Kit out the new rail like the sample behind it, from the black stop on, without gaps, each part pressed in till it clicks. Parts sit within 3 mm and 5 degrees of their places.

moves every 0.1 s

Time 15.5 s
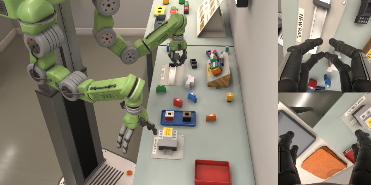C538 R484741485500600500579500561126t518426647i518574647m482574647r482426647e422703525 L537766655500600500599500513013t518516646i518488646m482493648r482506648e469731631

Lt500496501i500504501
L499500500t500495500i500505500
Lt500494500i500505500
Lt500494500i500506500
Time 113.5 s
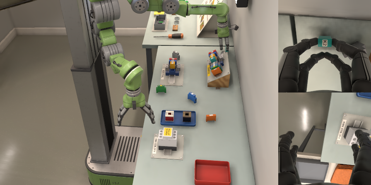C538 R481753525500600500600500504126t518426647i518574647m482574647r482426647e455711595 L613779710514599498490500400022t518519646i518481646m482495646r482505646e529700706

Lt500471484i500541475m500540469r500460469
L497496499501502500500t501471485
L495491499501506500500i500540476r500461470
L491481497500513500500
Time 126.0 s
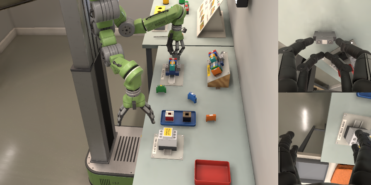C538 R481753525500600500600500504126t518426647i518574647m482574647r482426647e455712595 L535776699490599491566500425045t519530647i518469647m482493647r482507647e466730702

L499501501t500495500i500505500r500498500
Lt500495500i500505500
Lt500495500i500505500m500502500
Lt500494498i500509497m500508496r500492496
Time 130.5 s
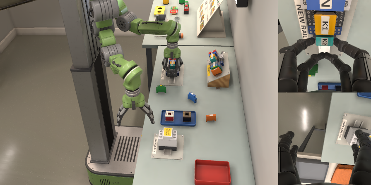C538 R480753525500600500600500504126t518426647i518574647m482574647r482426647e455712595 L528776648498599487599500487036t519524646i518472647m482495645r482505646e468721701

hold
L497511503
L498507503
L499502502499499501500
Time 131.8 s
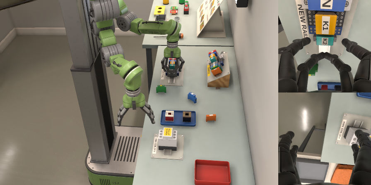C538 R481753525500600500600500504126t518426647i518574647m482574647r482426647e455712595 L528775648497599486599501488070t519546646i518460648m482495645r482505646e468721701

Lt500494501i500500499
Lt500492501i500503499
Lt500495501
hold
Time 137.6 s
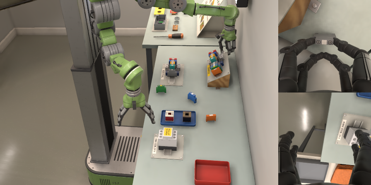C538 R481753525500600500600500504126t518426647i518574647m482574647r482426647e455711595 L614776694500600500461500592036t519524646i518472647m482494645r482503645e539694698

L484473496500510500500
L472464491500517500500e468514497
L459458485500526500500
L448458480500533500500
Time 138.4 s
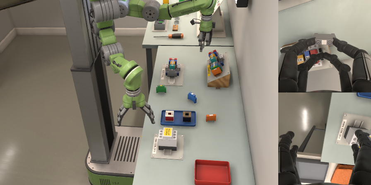C538 R480753525500600500600500504126t518426647i518574647m482574647r482426647e455710595 L575751677501600499547500588031t519522646i518475646m482494645r482503645e503704694

L436500463500544502500
L437500461500544502500
L438501458499545502500
L439503456499544502500
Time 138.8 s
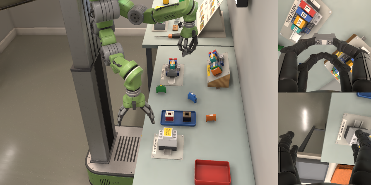C538 R481753525500600500600500504126t518426647i518574647m482574647r482426647e455710595 L549751660500600499590500544031t519522646i518475646m482494645r482503645e484708694

L442508457500542502500
Re500499500 L448513459500539502500e482513500
L459522467499531502500
L471528476499522502500
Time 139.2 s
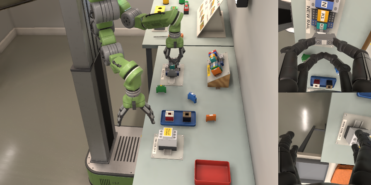C538 R481753525500600500600500504126t518426647i518574647m482574647r482426647e455710595 L530758645499600500600501495031t519522646i518475646m482494645r482503645e475713694

L483530486499513502500
L492527494499506501500
L497519499500502500500
L498510500
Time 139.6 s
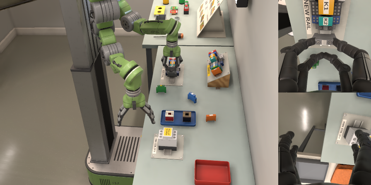C538 R481753525500600500600500504126t518426647i518574647m482574647r482426647e455710595 L527768642498600500599502486031t519522646i518475646m482494645r482503645e474718695

L499504500
L499502501499500500500
hold
hold
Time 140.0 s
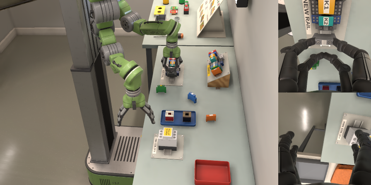C538 R481753525500600500600500504126t518426647i518574647m482574647r482426647e455710595 L527768642498600500599502486031t519522646i518475646m482494645r482503645e474719695

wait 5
L501503504
L502507506500500499500
L502509507
L500510506
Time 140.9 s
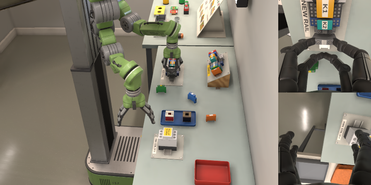C538 R481753525500600500600500504126t518426647i518574647m482574647r482426647e455710595 L528771644498600500599502486031t519522646i518475646m482494645r482503645e473721696

L500509505
L499509503
L499508502
L499510503
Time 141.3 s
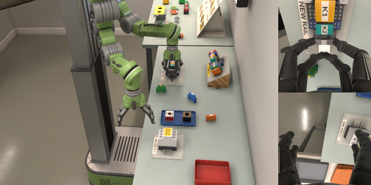C538 R481753525500600501600500504126t518426647i518574647m482574647r482426647e455710595 L528775645498600500599502486031t519522646i518475646m482494645r482503645e472722697

L499510503
L498511503
L497513504
L497516504
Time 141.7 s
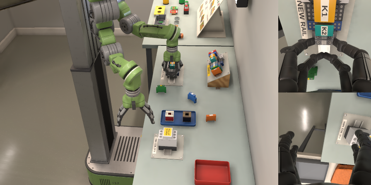C538 R480753525500600501600500504126t518426647i518574647m482574647r482426647e455710595 L528776645499600500599501486031t519522645i518475646m482494645r482503645e472723697

L497517505
L497516505
L498512504
L498507504
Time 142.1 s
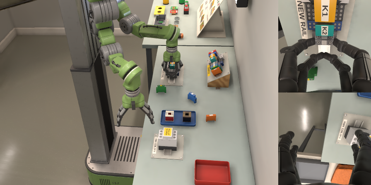C538 R480753525500600500600500504126t518426647i518574647m482574647r482426647e455710595 L528777644500600500599500486031t519522645i518475645m482494645r482503645e472723696

L499503503
L500499503
L499498502
hold
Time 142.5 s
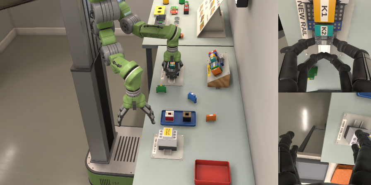C538 R481753525500600500600500504126t518426647i518574647m482574647r482426647e455710595 L528776645498600500599502486031t519522645i518475646m482494645r482503645e472723696

hold
Lt500490496i500523491m500539471
Lt500521500i500487501
Lt500522500i500486501
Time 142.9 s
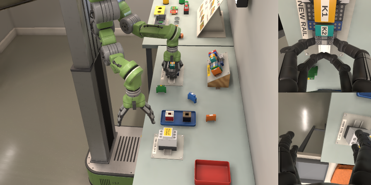C538 R481753525500600501600500504126t518426647i518574647m482574647r482426647e455710595 L528776645498600500599502486034t519525645i518475646m482494645r482503645e472723697

L500499502t500523499i500485501
Lt500510500i500486500
Lt500499501i500494499
Lt500494502i500499500
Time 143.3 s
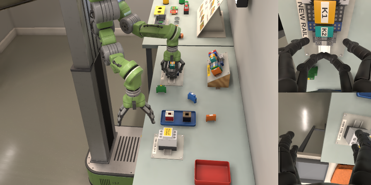C538 R481753525500600500600500504126t518426647i518574647m482574647r482426647e455710595 L528776645498600500599502486071t519545645i518458647m482494645r482503645e472723697

Lt500494501i500502500
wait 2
Li500501500
hold
L500499501
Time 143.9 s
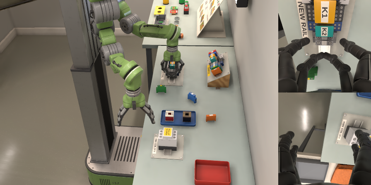C538 R481753525500600500600500504126t518426647i518574647m482574647r482426647e455710595 L528776645498600500599502486064t519540646i518460647m482494645r482503645e472723697

L500494499
L501488497500501500500
L503484488500505500500
L507484478500510500500
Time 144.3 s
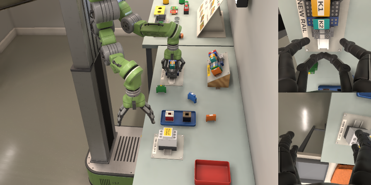C538 R481753525500600500600500504126t518426647i518574647m482574647r482426647e455710595 L529771641498600500598502482063t519540646i518460647m482494645r482503645e474721695

L513489465500516500500
L517496455500520499500
L520499448500523499500
L520500445499524499500
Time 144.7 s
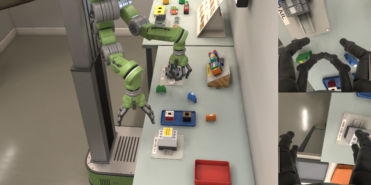C538 R481753525500600500600500504126t518426647i518574647m482574647r482426647e455710595 L536770622499600501589502454063t519540646i518460647m482494645r482503645e485718681

L520499444499525499500
L520499446499525499500
L518498453499522499500
L515499461498518499500
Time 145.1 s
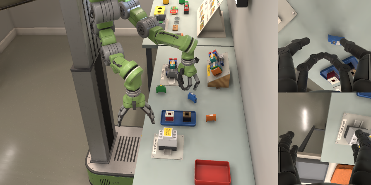C538 R481753525500600500600500504126t518426647i518574647m482574647r482426647e455710595 L544770600499600502569502427063t519540646i518460647m482494645r482503645e497712662

L510500474498512499500
L506499485499508499500
L502499494499504499500
hold
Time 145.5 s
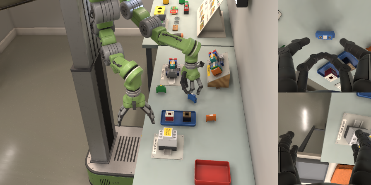C538 R481753525500600500600500504126t518426647i518574647m482574647r482426647e455710595 L547770594500600501561501421063t519540646i518460647m482494645r482503645e501708656

hold
hold
L500504501t500497500i500503500m500519491r500481490
L500509500t500495500i500505500m500501501r500502501
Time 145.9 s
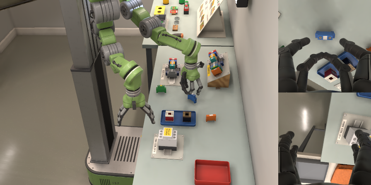C538 R481753525500600500600500504126t518426647i518574647m482574647r482426647e455710595 L547771594500600500561500421061t519538646i518461647m482493646r482503645e501709656

L500513501i500505500m500500501r500503501
L499515501t500495500i500505500
L499512501499499499500t500495500i500505500
L499509501i500505500
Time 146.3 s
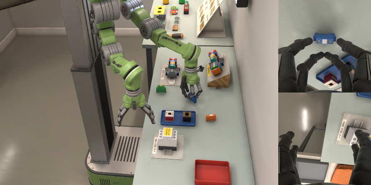C538 R481753525500600500600500504126t518426647i518574647m482574647r482426647e455710595 L547776594500600500562500421049t519532646i518467647m482492647r482507647e501711656

Lt500495500i500505500r500499500
Lt500495500i500505500m500502500
L499499501i500505500
Lt500496500i500505500
Lt500496500i500505500r500500499
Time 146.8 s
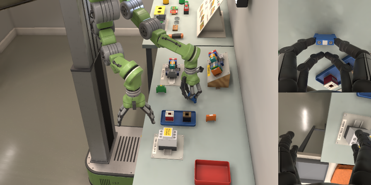C538 R481753525500600500600500504126t518426647i518574647m482574647r482426647e455710595 L547777594501600500562500421038t519527646i518473647m482493647r482507647e501711656

Lt499500500i500501500m500501499
Lt500489497i500518495m500517491r500483492
Lt500477491i500534485m500532479r500468480
Lt500468485i500544475m500540468r500460469
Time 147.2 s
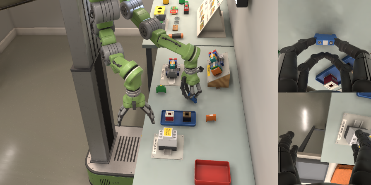C538 R481753525500600500600500504126t518426647i518574647m482574647r482426647e455710595 L547777594501600500562500421036t518525646i518474647m482495646r482505646e501711656

Li500544476m500540469r500461470
L499498502t500470486i500545475m500540469r500461470
L497494506500498500500i500542478
L494487513500494500500
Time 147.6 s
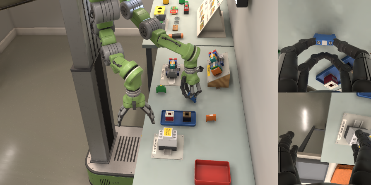C538 R481753525500600501600500504126t518426647i518574647m482574647r482426647e455710595 L547776595500600500563500422031t518523645i518476646m482496646r482505645e500711657

L489476524500489500500
L483468535500483501500
L478470546500478501500
L475477555501474501500
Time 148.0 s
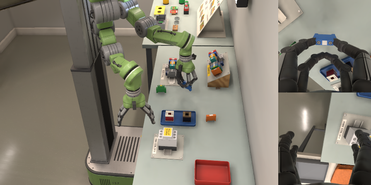C538 R481753525500600501600500504126t518426647i518574647m482574647r482426647e455710595 L541765607500600499578499438031t518523645i518476646m482496646r482505645e493714668

L474489559501472502500
Re500499499 L474500557501472502500e470509543
L477510551501475502500
L482515543501479501500
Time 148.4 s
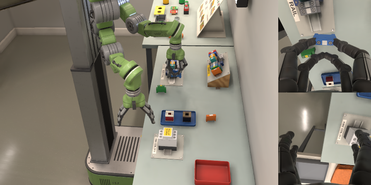C538 R481753525500600501600500504126t518426647i518574647m482574647r482426647e455710595 L531764630500600499596500472031t518523645i518476646m482496646r482505645e480718687

L487513530501486501500
L492508518501492501500
L496504509501496501500
L498502504
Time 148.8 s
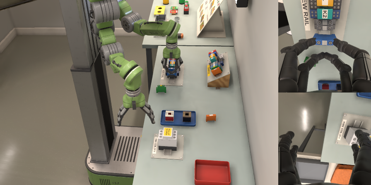C538 R481753525500600501600500504126t518426647i518574647m482574647r482426647e455710595 L527768639499600499599501486031t518523645i518476646m482496646r482505645e474719694

L499501502
hold
hold
hold
L499503503500499499500
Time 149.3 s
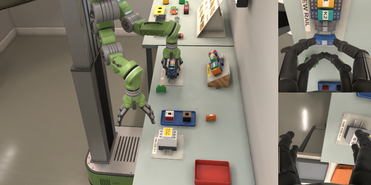C538 R481753525500600500600500504126t518426647i518574647m482574647r482426647e455710595 L527769639498600500599502487031t518523645i518476646m482496646r482505645e474719694

L499507505500498498500
L499509506
L500509506
L500509505
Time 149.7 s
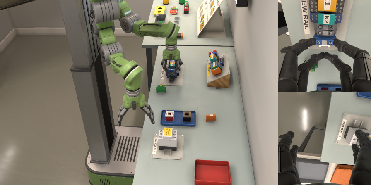C538 R481753525500600500600500504126t518426647i518574647m482574647r482426647e455710595 L527772641500600500599500488031t518523645i518476646m482496646r482505645e473721695

L500509503
L499509502
L499510502
L499510503
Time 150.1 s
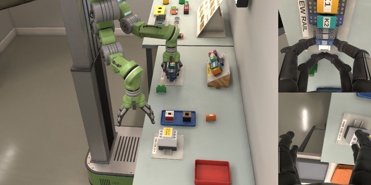C538 R481753525500600501600500504126t518426647i518574647m482574647r482426647e455710595 L527776642500600500599500488031t518523645i518476646m482496646r482505645e473723696

L498510503
L497514504
L497517504
L497517504
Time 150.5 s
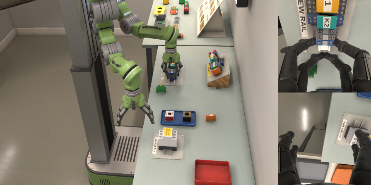C538 R480753525500600500600500504126t518426647i518574647m482574647r482426647e455710595 L527777642501600500599499488031t518524645i518477645m482496646r482505645e472723696

L497516504
L498512504
L499507504
L499502503
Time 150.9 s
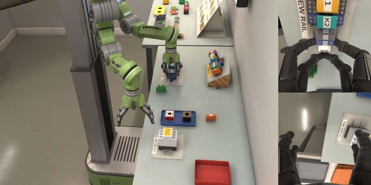C538 R480753525500600500600500504126t518426647i518574647m482574647r482426647e455710595 L527777642501600500599499488031t518524645i518477644m482496646r482505645e473723696

L500498502
hold
L499498502
L499498502
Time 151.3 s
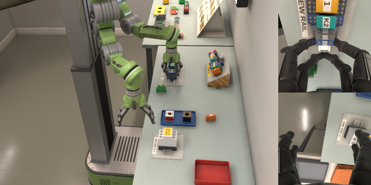C538 R481753525500600500600500504126t518426647i518574647m482574647r482426647e455710595 L527777642500600500599500488031t518524645i518477645m482496646r482505645e473723696

hold
Lt500490497i500522492
Lt500519501i500488501
Lt500523500i500487501
Lt500523500
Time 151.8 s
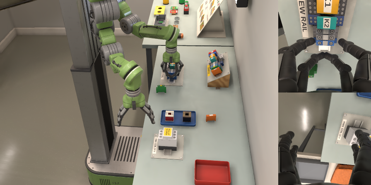C538 R481753525500600500600500504126t518426647i518574647m482574647r482426647e455710595 L527776642500600500599500488057t518541646i518469646m482496646r482505645e472723696

Lt500507500i500487500
Lt500496501
Lt500492501i500496500
hold
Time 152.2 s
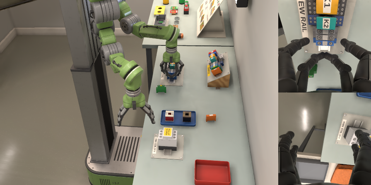C538 R481753525500600500600500504126t518426647i518574647m482574647r482426647e455710595 L527776642500600500599500488065t518541646i518460646m482496646r482505645e472723696

hold
hold
hold
L497494496
L494488490
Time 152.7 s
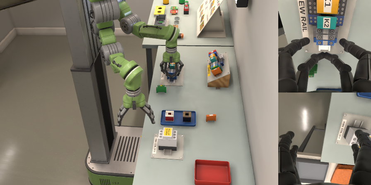C538 R481753525500600500600500504126t518426647i518574647m482574647r482426647e455710595 L527775641500600500599500488063t518539647i518460646m482496646r482505645e473722696

L488484481500499500500
L482484471500498500500
L477490462500497500500
L475496456500497500500
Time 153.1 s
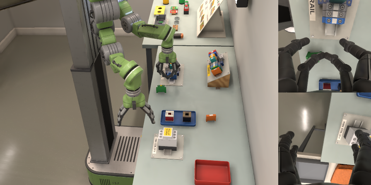C538 R481753525500600500600500504126t518426647i518574647m482574647r482426647e455710595 L520770630500600500600500491063t518539647i518460646m482496646r482505645e475719691

L476499459500497500500
L480499466
L486500477499499501500
L491500486499499501500
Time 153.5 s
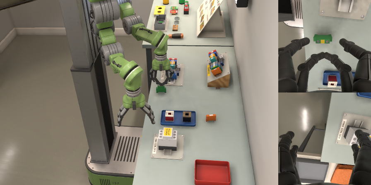C538 R481753525500600500600500504126t518426647i518574647m482574647r482426647e455710595 L512770615500600501600500494063t518539647i518460646m482496646r482505645e476717683

L495499494
hold
hold
hold
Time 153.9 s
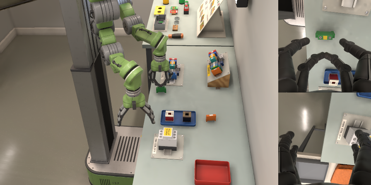C538 R481753525500600500600500504126t518426647i518574647m482574647r482426647e455710595 L511770613500600500600500494063t518539647i518460646m482496646r482505645e477717682

L500504501t500495500i500505500m500500501r500500501
L500508501m500499501r500501501
L500513501t500495500m500499501r500501501
L500515501t500495500i500505501
